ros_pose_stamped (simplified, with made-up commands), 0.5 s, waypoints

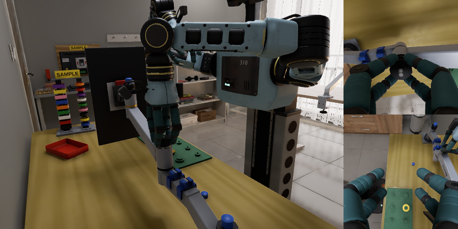R 379 35 1158, -3 65 -76, 100 4 0, 48, tips 19 -32 131, 19 32 131, -19 32 131, -19 -32 131. L 574 225 986, 1 1 -100, -19 -98 -1, 7, tips 19 12 130, 19 -11 130, -19 -12 130, -19 12 130. Base. Camera 794 665 1180, -47 -84 -27, -87 49 -4
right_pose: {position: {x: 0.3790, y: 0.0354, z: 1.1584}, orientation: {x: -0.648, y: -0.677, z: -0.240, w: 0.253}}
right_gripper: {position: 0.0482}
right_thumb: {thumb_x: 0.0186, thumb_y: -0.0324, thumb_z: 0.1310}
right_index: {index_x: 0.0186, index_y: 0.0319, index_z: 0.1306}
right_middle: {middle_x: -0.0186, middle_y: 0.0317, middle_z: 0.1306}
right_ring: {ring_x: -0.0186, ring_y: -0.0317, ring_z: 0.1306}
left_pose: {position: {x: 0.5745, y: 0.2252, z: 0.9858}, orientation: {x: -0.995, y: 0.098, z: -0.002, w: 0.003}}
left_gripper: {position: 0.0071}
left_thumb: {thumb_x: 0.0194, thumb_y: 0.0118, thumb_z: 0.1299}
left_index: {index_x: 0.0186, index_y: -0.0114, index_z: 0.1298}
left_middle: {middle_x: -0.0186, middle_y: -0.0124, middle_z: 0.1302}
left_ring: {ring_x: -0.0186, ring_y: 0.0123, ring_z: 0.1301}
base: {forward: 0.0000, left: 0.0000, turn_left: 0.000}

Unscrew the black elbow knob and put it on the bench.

right_pose: {position: {x: 0.3789, y: 0.0350, z: 1.1584}, orientation: {x: -0.648, y: -0.677, z: -0.240, w: 0.253}}
right_gripper: {position: 0.0485}
right_thumb: {thumb_x: 0.0186, thumb_y: -0.0325, thumb_z: 0.1303}
right_index: {index_x: 0.0186, index_y: 0.0323, index_z: 0.1307}
right_middle: {middle_x: -0.0186, middle_y: 0.0321, middle_z: 0.1307}
right_ring: {ring_x: -0.0186, ring_y: -0.0321, ring_z: 0.1307}
left_pose: {position: {x: 0.5747, y: 0.2245, z: 0.9866}, orientation: {x: -0.855, y: -0.518, z: -0.002, w: 0.002}}
left_gripper: {position: 0.0000}
left_thumb: {thumb_x: 0.0182, thumb_y: 0.0090, thumb_z: 0.1289}
left_index: {index_x: 0.0186, index_y: -0.0058, index_z: 0.1276}
left_middle: {middle_x: -0.0186, middle_y: -0.0060, middle_z: 0.1281}
left_ring: {ring_x: -0.0186, ring_y: 0.0058, ring_z: 0.1280}
base: {forward: 0.0000, left: -0.0001, turn_left: 0.000}
